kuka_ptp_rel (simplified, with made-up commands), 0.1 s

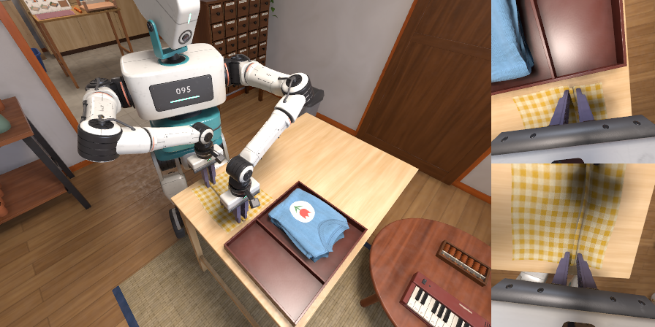R joints 99 3 -114 119 -93 65 100, 263 14 773, 0 0 -100, 25 -97 0, 18. L joints 100 16 -120 90 -80 64 84, 465 65 773, 0 0 -100, 25 -97 0, 17. Torso joints 293. Base. Camera 866 -103 1504, -63 29 -72, 41 91 1

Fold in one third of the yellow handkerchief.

R: PTP_REL {A1 0.07, A2 0.08, A3 0.03, A4 0.14, A5 0.01, A6 0.03, A7 0.04}
R: GRIP(17.4)
L: PTP_REL {A1 -0.15, A2 0.15, A3 0.08, A4 -0.07, A5 0.07, A6 -0.12, A7 -0.25}
L: GRIP(17.0)
